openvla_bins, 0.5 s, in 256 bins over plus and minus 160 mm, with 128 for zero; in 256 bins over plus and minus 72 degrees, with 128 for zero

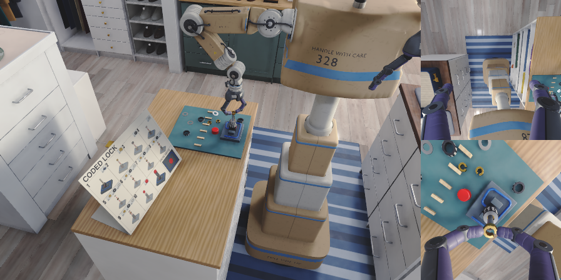R 112 -127 1441, 1 71 70, 92 -27 27, 18, tips 0 -19 130, 0 16 130. L 493 -130 760, 0 72 70, -97 -15 16, 126, tips 0 75 146, 0 -74 147. Base. Camera 1062, -1 -71 -70

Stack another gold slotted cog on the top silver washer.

128 141 141 128 128 128 6 128 128 128 128 128 128 128 128 128 128 128 128 255 128 128 128 128 128 128 128 128 128
